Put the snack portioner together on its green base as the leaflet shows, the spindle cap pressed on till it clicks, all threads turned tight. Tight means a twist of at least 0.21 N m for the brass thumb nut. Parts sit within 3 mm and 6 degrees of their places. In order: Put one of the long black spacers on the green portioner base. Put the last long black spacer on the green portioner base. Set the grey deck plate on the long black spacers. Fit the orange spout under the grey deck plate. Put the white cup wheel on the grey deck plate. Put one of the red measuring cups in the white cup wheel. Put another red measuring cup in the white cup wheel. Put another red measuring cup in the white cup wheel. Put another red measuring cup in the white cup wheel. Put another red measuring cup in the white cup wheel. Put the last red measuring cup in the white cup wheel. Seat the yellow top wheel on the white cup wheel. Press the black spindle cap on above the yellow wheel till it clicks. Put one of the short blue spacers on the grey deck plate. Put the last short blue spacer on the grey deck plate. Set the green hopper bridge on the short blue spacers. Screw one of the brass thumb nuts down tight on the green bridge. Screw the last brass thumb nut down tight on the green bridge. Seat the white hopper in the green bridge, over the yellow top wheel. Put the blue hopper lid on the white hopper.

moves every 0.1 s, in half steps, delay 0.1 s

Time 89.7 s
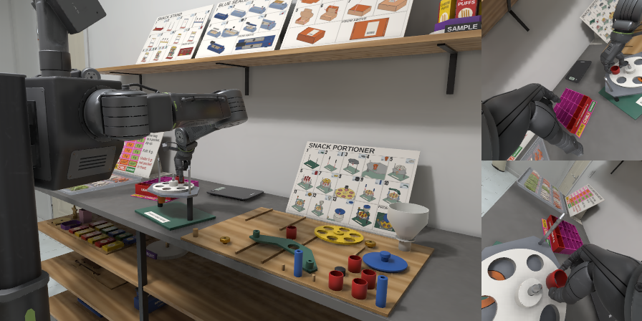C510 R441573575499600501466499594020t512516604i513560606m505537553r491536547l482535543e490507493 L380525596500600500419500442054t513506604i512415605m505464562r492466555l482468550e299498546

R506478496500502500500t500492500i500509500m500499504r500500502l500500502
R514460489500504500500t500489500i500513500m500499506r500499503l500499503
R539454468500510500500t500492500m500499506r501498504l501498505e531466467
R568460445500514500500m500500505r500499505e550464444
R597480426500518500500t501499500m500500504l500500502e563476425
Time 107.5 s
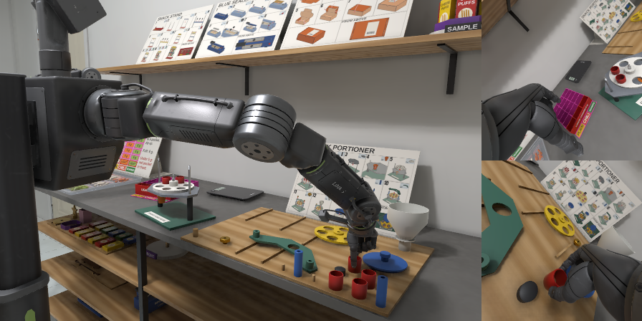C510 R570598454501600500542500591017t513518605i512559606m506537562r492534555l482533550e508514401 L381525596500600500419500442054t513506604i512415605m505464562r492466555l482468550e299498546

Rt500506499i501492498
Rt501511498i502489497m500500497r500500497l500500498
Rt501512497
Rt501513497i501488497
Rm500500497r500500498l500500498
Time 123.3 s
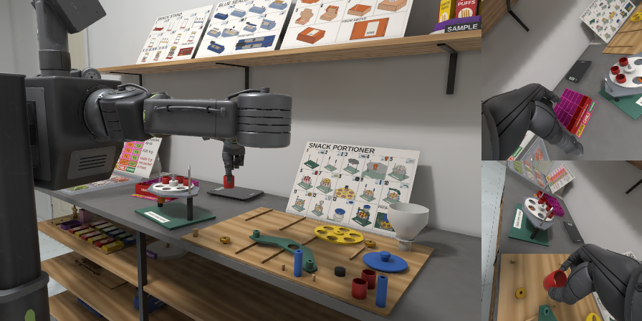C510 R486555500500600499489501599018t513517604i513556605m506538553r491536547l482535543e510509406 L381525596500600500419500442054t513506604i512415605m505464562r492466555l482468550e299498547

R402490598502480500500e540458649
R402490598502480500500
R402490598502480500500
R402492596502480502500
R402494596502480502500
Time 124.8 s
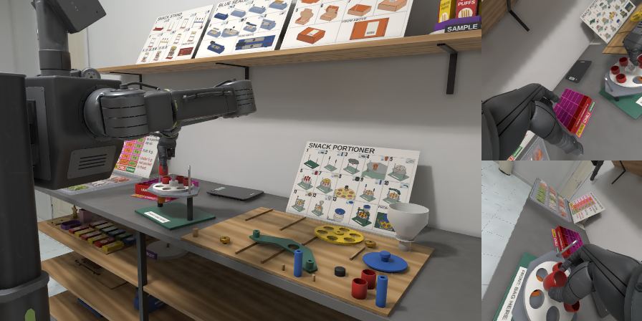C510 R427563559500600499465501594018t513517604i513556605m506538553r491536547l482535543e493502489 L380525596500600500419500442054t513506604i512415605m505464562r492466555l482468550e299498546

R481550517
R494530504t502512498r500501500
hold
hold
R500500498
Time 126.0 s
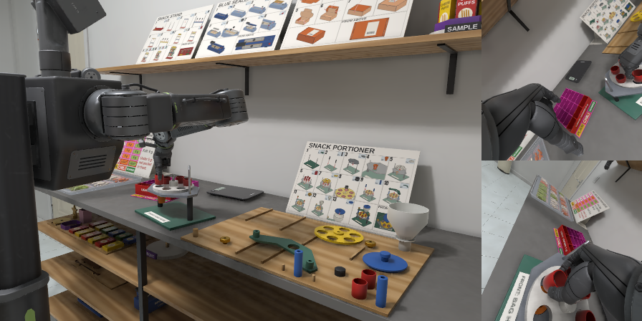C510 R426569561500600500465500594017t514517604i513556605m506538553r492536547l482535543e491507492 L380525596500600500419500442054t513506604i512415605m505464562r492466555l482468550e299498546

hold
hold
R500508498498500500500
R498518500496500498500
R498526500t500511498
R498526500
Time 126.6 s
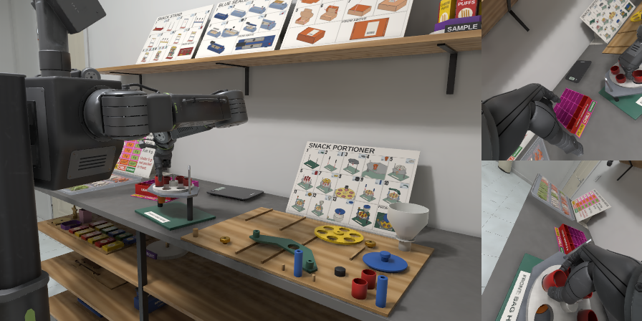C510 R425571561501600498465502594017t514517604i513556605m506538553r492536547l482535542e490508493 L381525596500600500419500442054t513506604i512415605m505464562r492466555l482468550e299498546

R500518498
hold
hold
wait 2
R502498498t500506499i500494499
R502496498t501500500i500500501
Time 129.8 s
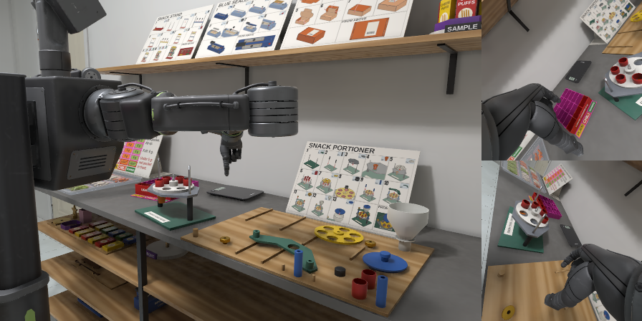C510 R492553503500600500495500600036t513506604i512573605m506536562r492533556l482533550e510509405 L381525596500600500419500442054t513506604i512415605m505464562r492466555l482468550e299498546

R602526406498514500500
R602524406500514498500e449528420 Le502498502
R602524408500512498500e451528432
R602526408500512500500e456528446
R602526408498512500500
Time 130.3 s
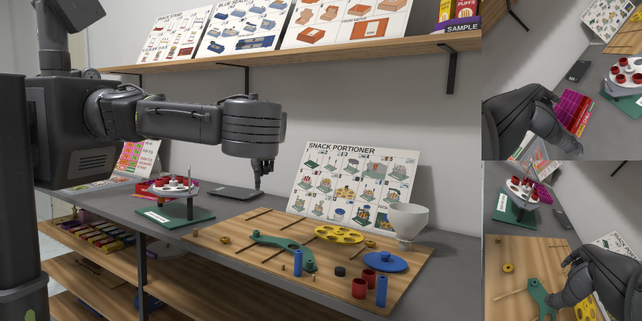C510 R515559484500600500505500600036t513506604i512573605m506536562r492533556l482533550e499515387 L381525596500600500419500442054t513506604i512415605m505464562r492466555l482468550e299498547

R600526408500512500500
R598528408500512498500
R598530410500512498500
R597530412498512498500e488510488
R595532414498510498500e496514498
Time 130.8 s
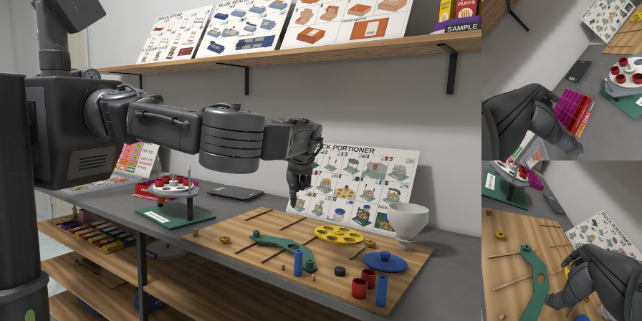C510 R537565465500600501513499599036t513506604i512573605m506536562r492533556l482533550e493517381 L381525596500600500419500442054t513506604i512415605m505464562r492466555l482468550e299498547

R593536416
R593540416
R591544418
R585550423
R581556427
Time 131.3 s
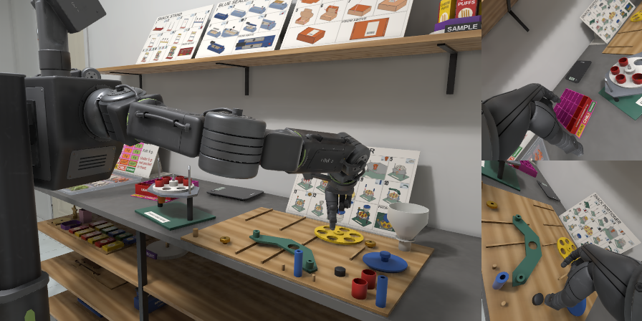C510 R557574448499600501516499599036t513506604i512573605m506536562r492533556l482533550e496518384 L381525596500600500419500442054t513506604i512415605m505464562r492466555l482468550e299498547

R571566435500502500500
R562572443
R544570460
R529560475498500496500
R516538487
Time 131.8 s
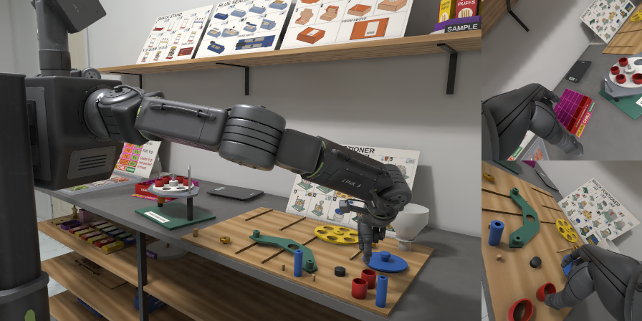C510 R570588436498600501517499599036t513506604i512573605m506536562r492533556l482533550e505516396 L381525596500600500419500442054t513506604i512415605m505464562r492466555l482468550e299498546

hold
hold
hold
hold
hold
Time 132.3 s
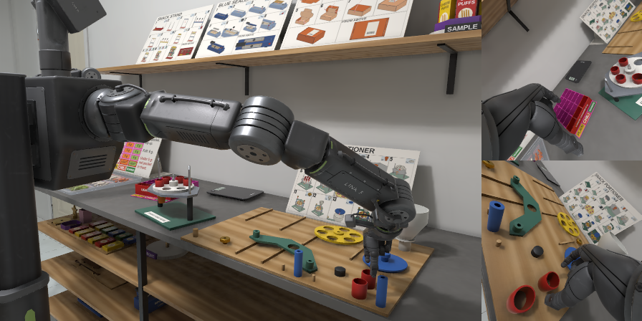C510 R572592435500600500517500599036t513506604i512573605m506536562r492533556l482533550e506515398 L381525596500600500419500442054t513506604i512415605m505464562r492466555l482468550e299498546

hold
hold
R494498502
hold
hold
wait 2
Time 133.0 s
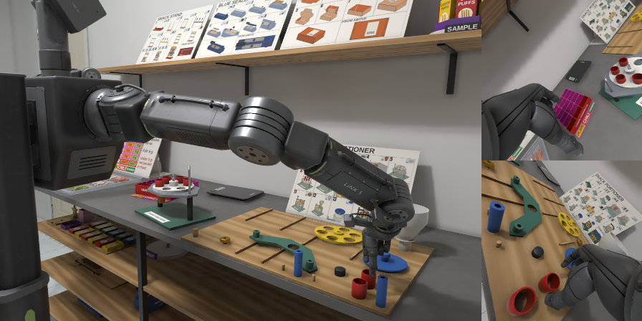C510 R571592435500600500517500599036t513506604i512573605m506536562r492533556l482533550e506515398 L381525596500600500419500442054t513506604i512415605m505464562r492466555l482468550e299498546

hold
hold
hold
Re502494502
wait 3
Re502500500
Re502500500
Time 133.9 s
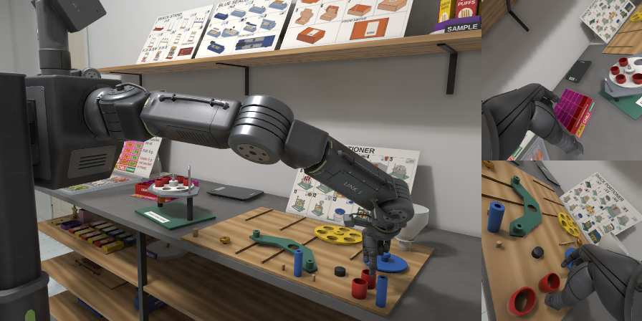C510 R571592435500600500517500599036t513506604i512573605m506536562r492533556l482533550e506514398 L381525596500600500419500442054t513506604i512415605m505464562r492466555l482468550e299498546

Re502500500
Re500498500
Re500498500
Re500498500
Re500496500
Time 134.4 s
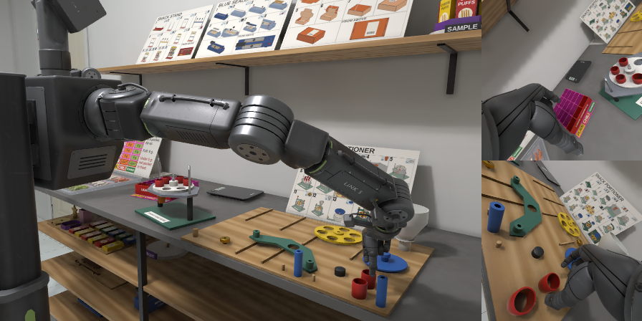C510 R571592435500600500517500599036t513506604i512573605m506536562r492533556l482533550e506514398 L381525596500600500419500442054t513506604i512415605m505464562r492466555l482468550e299498546

Re502498502
Re502498502
Re500498500
Re500498500
Rt500501500i500499500e500498500
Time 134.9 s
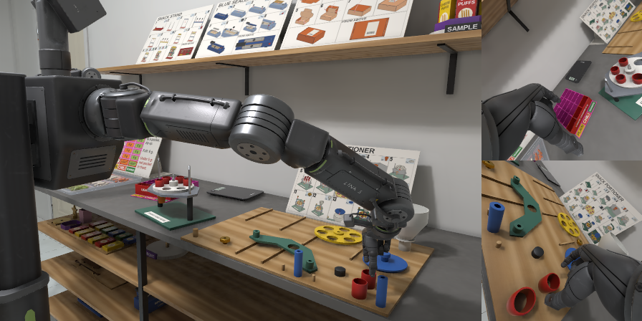C510 R571592435500600500517500599036t513506604i512573605m506536562r492533556l482533550e506514398 L381525596500600500419500442054t513506604i512415605m505464562r492466555l482468550e299498546

R498506500t500505500i500495500e504500506
R498520500498502500500
R498528500t500504500i500495500e511504520
R498530498t500504500i500495500e509504518
R498522498t500504500i500495500e506508512
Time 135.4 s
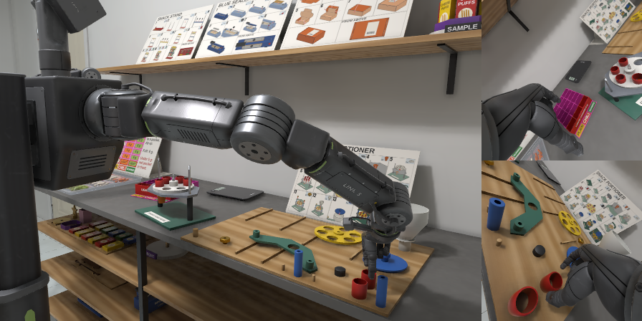C510 R571596435500600500518500598029t513511604i512567605m506536562r492533556l482533550e508515401 L381525596500600500419500442054t513506604i512415605m505464562r492466555l482468550e299498547

Rt500504500i500495500e500508506
Rt500504500i500495500e500506502
Rt500504500i500495500e500502500
Rt499504500i500495500e500502500
Rt499504500i500495500e500500500
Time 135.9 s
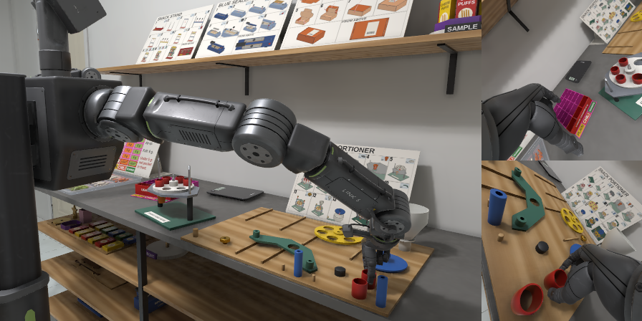C510 R571598435500600500518500598019t513516605i512560605m506536562r492533556l482533550e508516401 L381525596500600500419500442054t513506604i512415605m505464562r492466555l482468550e299498547

Rt500501500i500498500e500500500
Rt501506499i501494499m500500499r500500499l501500499e500500500
Rt502510498i502489497m500500497r500500497l501500498e500500502
R498498500t501510498e500500502
Rt500512498i501488497m500500497r500500497l501500498e500500502
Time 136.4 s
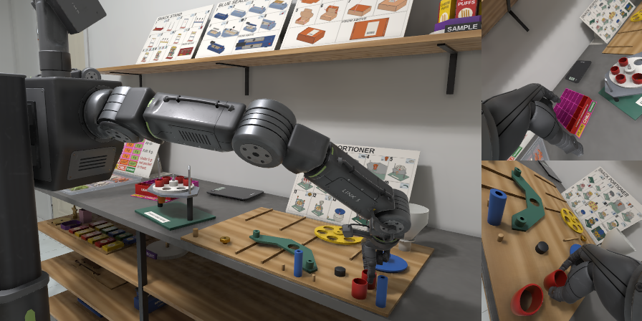C510 R571598435500600500518500598016t513518604i513557605m506536560r492533553l482533548e508516401 L381524596500600500419500442054t513506604i512415605m505464562r492466555l482468550e299498547

Rt500512498m500500497l500500498e500502500
Rr500500498e500502500
Rm500500497r500500498l500500498e500500500
Re500500502
Rm500500497r500500498l500501498
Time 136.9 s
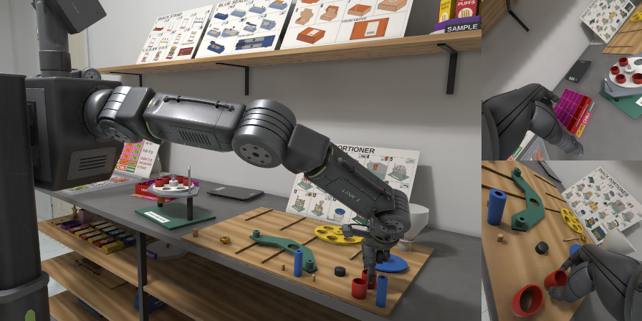C510 R571598435500600500518500598016t513518605i512557605m506536556r492533551l482533545e508516401 L381525596500600500419500442054t513506604i512415605m505464562r492466555l482468550e299498547

hold
R498492500
R496474500m500501499r500501499l500501499
R494450508500498500500
R483428531500496500500e487458473 Le502500498
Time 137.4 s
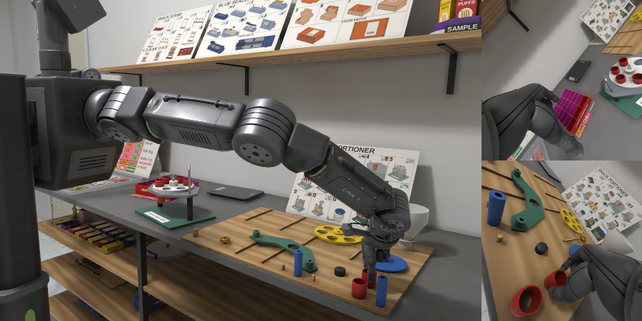C510 R571596435500600499518501598016t513518605i512557605m506537553r492534549l482535544e507514399 L381525596500600500419500442054t513506604i512415605m505464562r492466555l482468550e299498547

R472418557500494500500e483454473
R459424586500494500500t501511497m500501500r500501499e487458480
R454434604502494500500e492472490
R449446616502494500500
R447452618502494500500
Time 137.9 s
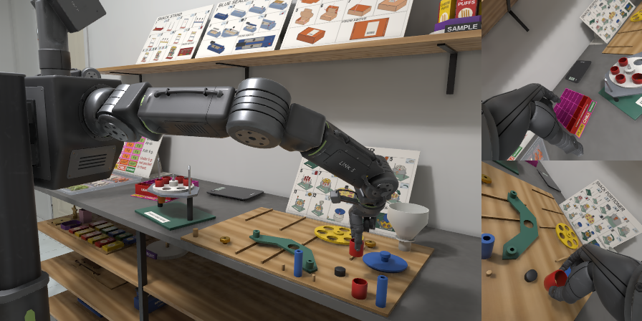C510 R565581450500600499514501599017t513518604i512557605m506538553r492535548l482535543e505506395 L381525596500600500419500442054t513506604i512415605m505464562r492466555l482468550e299498547

R445454618502494500500t501511498r499501499
R443456618502494500500
R439456615502494500500
R432456613502492500500
R428454609
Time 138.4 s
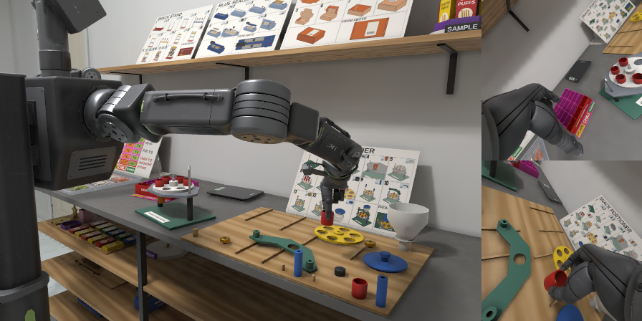C510 R552572476500600499509501600017t513518604i512557605m506538553r491536547l482535543e507508398 L381525596500600500419500442054t513506604i512415605m505464562r492466555l482468550e299498547

R420456605500494500500
R416454599500494500500
R412454594502494500500
R405454588502494500500
R401454584502494500500
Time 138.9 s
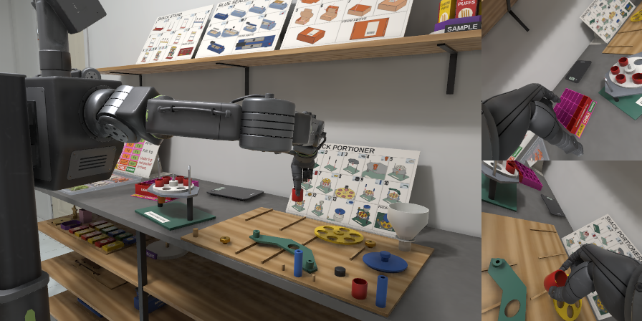C510 R535562497501600499505501600017t513518604i512557605m506538553r491536547l482535543e510514406 L381525596500600500419500442054t513506604i512415605m505464562r492466555l482468550e299498547

R395454578500492502500
R393454574
R391456570500494502500
R389456569502494500500e515524575
R389456567502492500500
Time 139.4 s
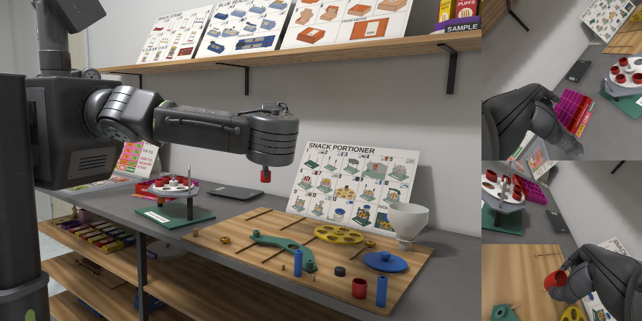C510 R513553514500600499500501600017t513518604i512557605m506538553r491536547l482535543e513521419 L381525596500600500419500442054t513506604i512415605m505464562r492466555l482468550e299498547

R387456567
R387456567500494500500e510500598
R387456567500494500500e506476606
R389454565500492500500e504452602
R387456565502492500500e496442606
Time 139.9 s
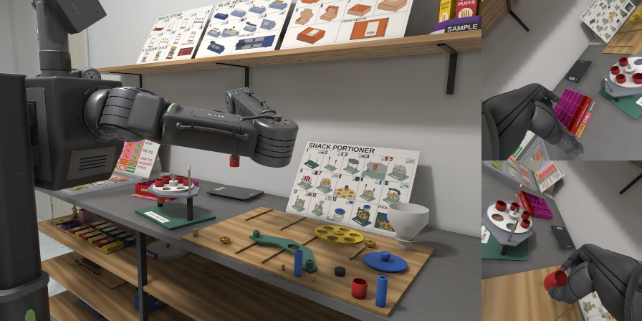C510 R489544529501600499496501600017t513518604i512557605m506538553r491536547l482535543e515519440 L381525596500600500419500442054t513506604i512415605m505464562r492466555l482468550e299498546

R387462565502492502500e490434602
R387472565e480430605 Le500494500
R389488565500496502500e472432603
R392508562e466458601
R402532558
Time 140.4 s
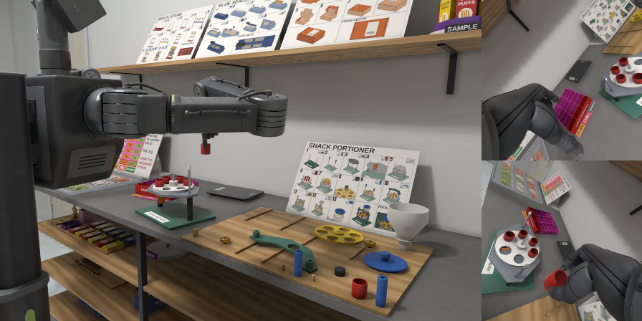C510 R464538543500600499492501600017t513518604i512557605m506538553r491536547l482535543e511506462 L381525596500600500419500442054t513506604i512415605m505464562r492466555l482468550e299498546

R412556552502498500500
R430580541
R445596530
R465606519
R478606511e485556519
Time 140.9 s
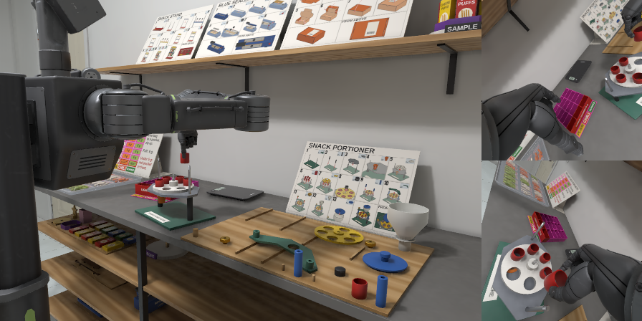C510 R448552553501600499491501600017t513518604i512557605m506538553r491536547l482535543e503513477 L380525596500600500419500442054t513506604i512415605m505464562r492466555l482468550e299498546

R490592502
R496570498
R498540496
hold
R500504498
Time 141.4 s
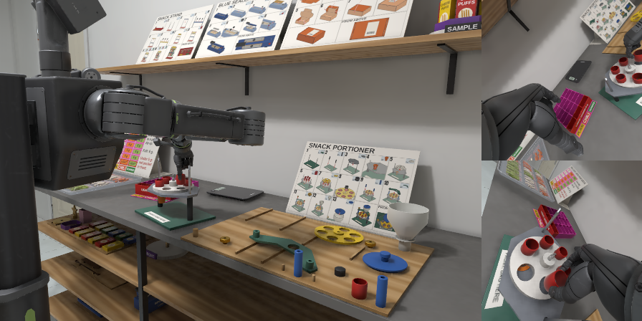C510 R446568554501600500491500600017t513518604i512557605m506538553r491536547l482535543e502520478 L381525596500600500419500442054t513506604i512415605m505464562r492466555l482468550e299498546

hold
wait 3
R502498496
R504498496
R504500496
R504500496
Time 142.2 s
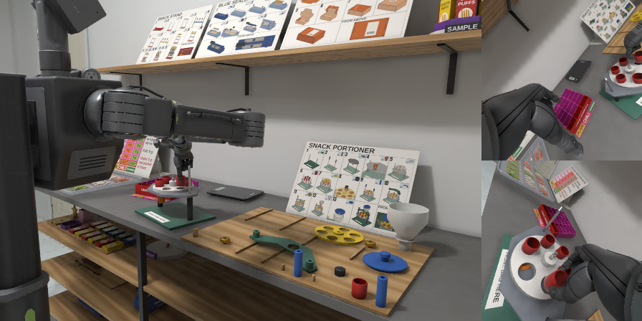C510 R446568554501600500491500600017t513518604i512557605m506538553r491536547l482535543e502520477 L380525596500600500419500442054t513506604i512415605m505464562r492466555l482468550e299498546

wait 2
R500498496
hold
R498504498
R498512500502500500500
R498522500
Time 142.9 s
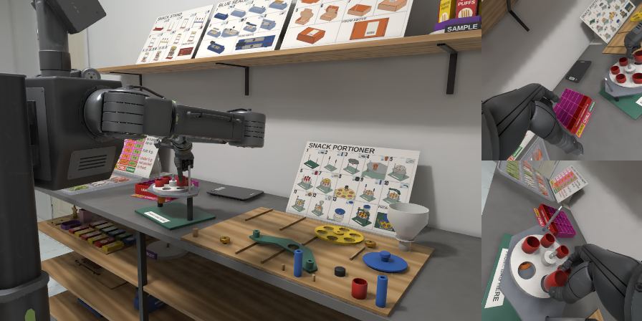C510 R446569554501600500491500600017t513518604i512557605m506538553r491536547l482535543e502521477 L380525596500600500419500442054t513506604i512415605m505464562r492466555l482468550e299498546

R498526498
R500522498
hold
hold
R500500496
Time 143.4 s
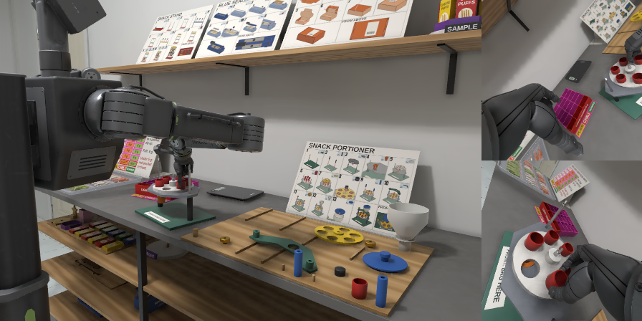C510 R446573554501600501491500600017t513518604i512557605m506538553r491536547l482535543e502523477 L381525596500600500419500442054t513506604i512415605m505464562r492466555l482468550e299498546

hold
hold
Rt500508499i501492499
R502496498t500502500i500498500
Rt500499500i500501500
Rt500499500
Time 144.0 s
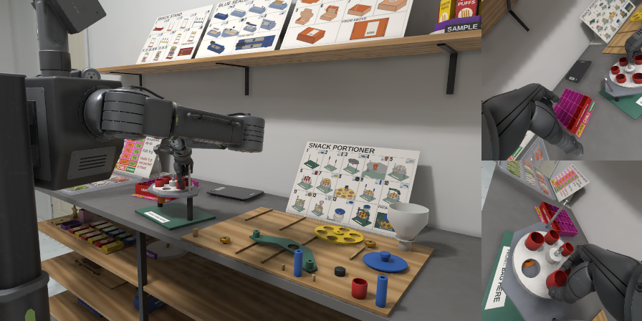C510 R446573554501600501491500600018t513517605i512558606m506538553r491536547l482535543e502523477 L381525596500600500419500442054t513506604i512415605m505464562r492466555l482468550e299498546

Rt500498500i500502500
R500496496t500498500i500502500
R500478496t500494500i500507500m500499502r500500501l500500501
R500452496t500489500i500512500m500499505r500499503
R500416498t500491500i500511500m500498506l501498504e504454504
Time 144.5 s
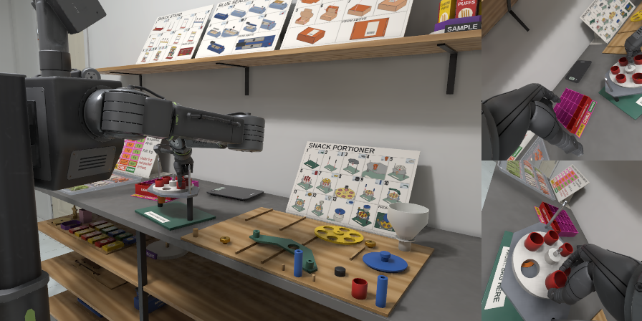C510 R446571554501600501491499600026t513512605i512564606m506537554r491536548l481535544e502522477 L381525596500600500419500442054t513506604i512415605m505464562r492466555l482468550e299498546

R504390496t500495500m499499506r500499505l500499503e508438500
R515382479m499500504e515432485
R532392461i501501500m500501503r500500503l501499503
R557432432500506500500
R576476411500510500500m500500501r500500502l501499502
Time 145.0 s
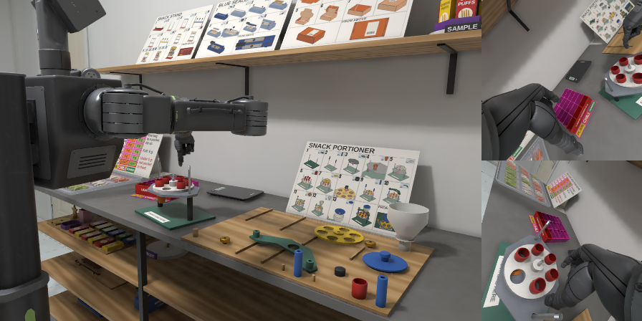C510 R449550551501600501491499600037t512505605i512573606m505537562r491534553l482533548e506510472 L380525596500600500419500442054t513506604i512415605m505464562r492466555l482468550e299498546

R590512396498516500500l500500501
R594528392498518500500l500500501
R594534392498520500500
R592536392498520500500e522510355
R592538392498520500500e510506351
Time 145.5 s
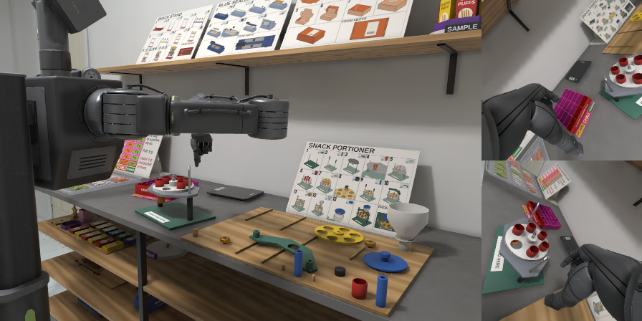C510 R468552530501600501503498600037t513505605i513573606m505537562r491534555l482533550e515512444 L381525596500600500419500442054t513506604i512415605m505464562r492466555l482468550e299498546

R592538392498520500500e498502350
R592536392498522500500e486500350
R592536392498522500500e474494355
R592534392498522500500
R592534394498520500500
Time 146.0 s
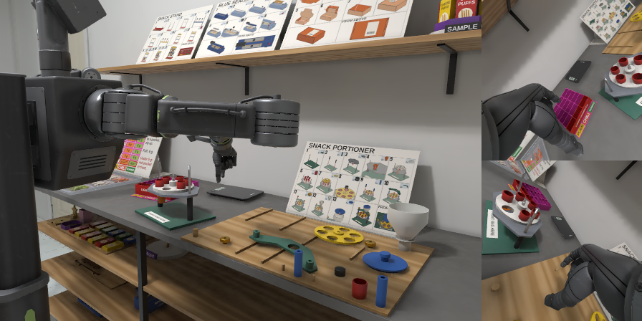C510 R488560508500600501518499598037t513505605i513573606m505537562r491534555l482533550e512512412 L381525596500600500419500442054t513506604i512415605m505464562r492466555l482468550e299498546

R592534394500520500500
R592534394500520500500
R590536394500520500500
R590534394498520500500
R590534394498520500500
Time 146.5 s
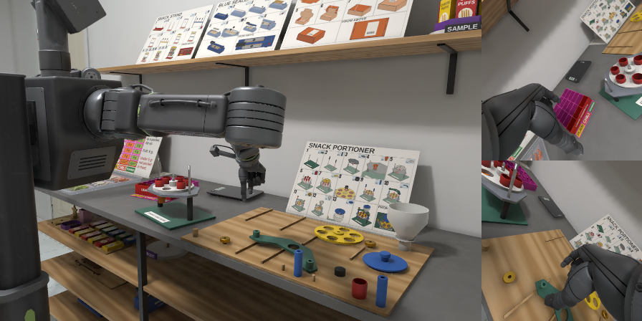C510 R508568486500600501532499595037t513505605i513573606m505537562r491534555l482533550e500508388 L381525596500600500419500442054t513506604i512415605m505464562r492466555l482468550e299498546

R592534394498520500500e448482440
R592534394500520498500e454488456
R592534394500522498500e461490464
R590534394500522498500e469488473
R590534394498522500500e479490483
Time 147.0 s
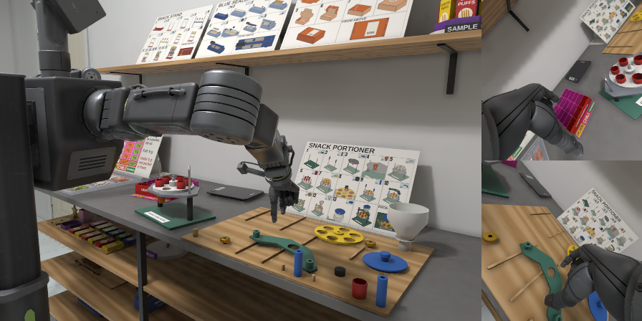C510 R528575464500600501546499589037t513505605i513573606m505537562r491534555l482533550e490504378 L381525596500600500419500442054t513506604i512415605m505464562r492466555l482468550e299498547

R590532394498520500500e486492489
R590532394500520500500e490502490
R592532394500520498500e494510494
R592532394500520498500e500520498
R588536398498516498500e508534504
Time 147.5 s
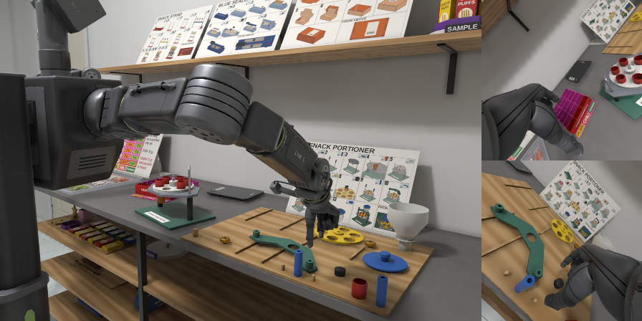C510 R549583440500600501560500580037t513505605i513573606m505537562r491534555l482533550e488505376 L381525596500600500419500442054t513506604i512415605m505464562r492466555l482468550e299498547

R582536405498512498500
R563540425
R544538448
R523526473
hold
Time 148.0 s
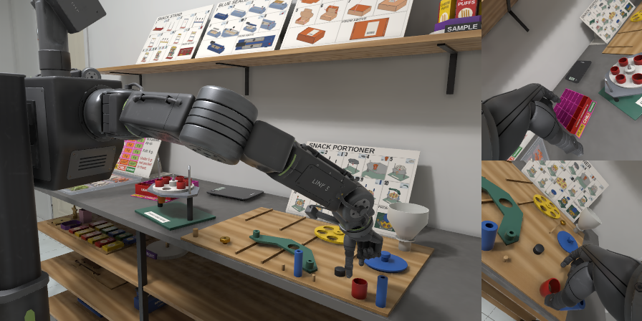C510 R562591425500600500564500577037t513505605i513573606m505537562r491534555l482533550e490513378 L381525596500600500419500442054t513506604i512415605m505464562r492466555l482468550e299498547

hold
hold
R498500500500500500500
hold
hold
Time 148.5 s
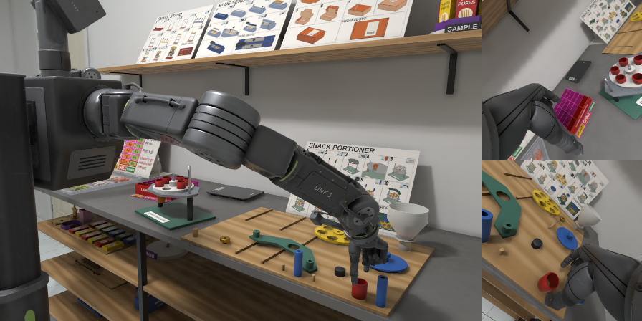C510 R563592425500600500564500577037t513505605i513573606m505537562r491534555l482533550e491513378 L381525596500600500419500442054t513506604i512415605m505464562r492466555l482468550e299498547

hold
hold
hold
R494498500
hold
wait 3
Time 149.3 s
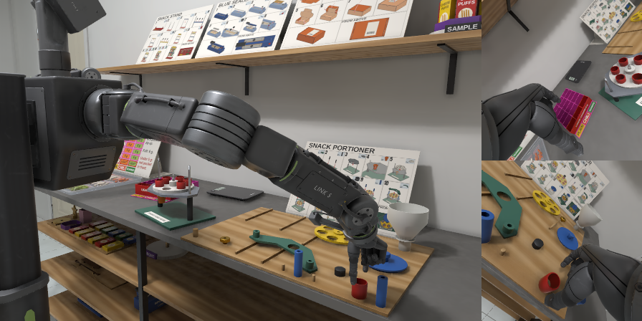C510 R563592425500600500564500577037t513505605i513573606m505537562r491534555l482533550e490513378 L381525596500600500419500442054t513506604i512415605m505464562r492466555l482468550e299498547

R498512500t500504500i500497500
R498524500
R500532500t500504500i500497500
R500528500t500504500i500497500
R498518498t500504500i500497500
Rt500504500i500496500
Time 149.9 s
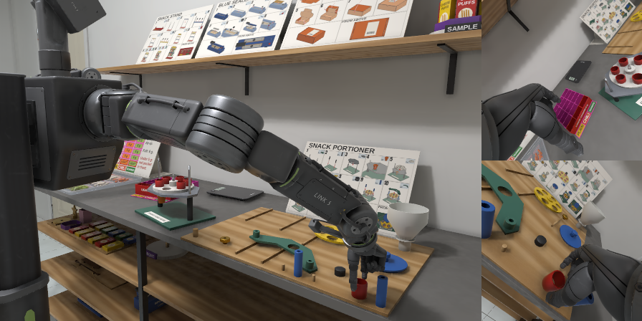C510 R563597425500600500564500577030t513511605i513569606m505537562r491534555l482533550e492515379 L381525596500600500419500442054t513506604i512415605m505464562r492466555l482468550e299498547

Rt500504500i500495500
Rt500504500i500495500
Rt500504500i500494500
Rt500504500i500494500
Rt500504500i500493500
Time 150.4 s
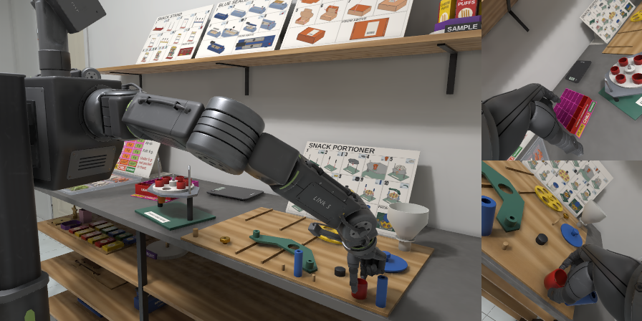C510 R563598425500600500564500577020t513516605i513561606m505537562r491534555l482533550e492515379 L381525596500600500419500442054t513506604i512415605m505464562r492466555l482468550e299498547

Rt500504500i500493500
Rt500502500i500496499
Rt500507498i500492497m500500498r500500499l500500499
Rt500510498i501490497m500500497r500500498l501500498
hold
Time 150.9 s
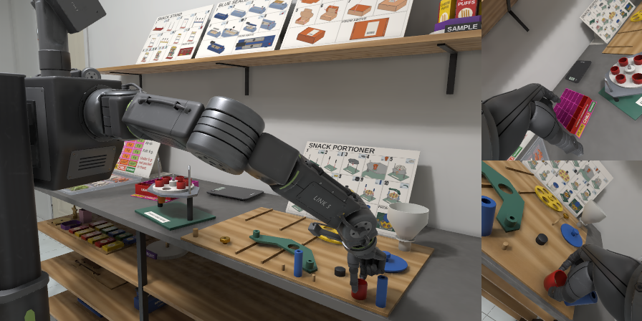C510 R563598425500600500564500577017t513517605i512557605m505537561r491534554l482533549e492515379 L381525596500600500419500442054t513506604i512415605m505464562r492466555l482468550e299498547

Rt501512498i502490498m500500497r500500498l501500498
Ri501490498r500500498l501500498
R498486500m500500497r500500498
R498466500i501489497r500500498l500500498
R496434504500496500500i502488497m500500497r500500498l500500498
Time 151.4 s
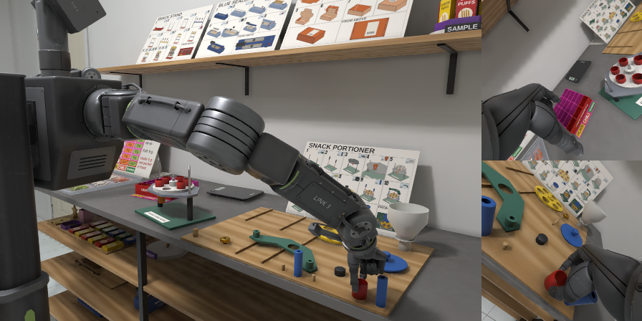C510 R563597425500600500564500577016t513519605i512558606m505537557r492534551l483533546e492514379 L381525596500600500419500442054t513506604i512415605m505464562r492466555l482468550e299498547

R492404512500490500500r500500498
R485384529500486500500
R478380549500484500500i501489497m500501498r500501498l500501499
R467390571500482500500
R458408592500482500500
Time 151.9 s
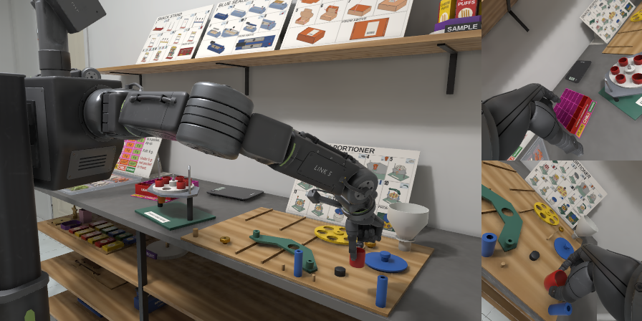C510 R559574432501600500557500582016t513519605i513557605m505538553r492535548l482533544e488507375 L381525596500600500419500442054t513506604i512415605m505464562r492466555l482468550e299498547

R450428608500482502500
R447448620502482502500
R443462624502482502500r500501499l500501499
R439472627502482500500e537506535
R435474625500482500500e540510538
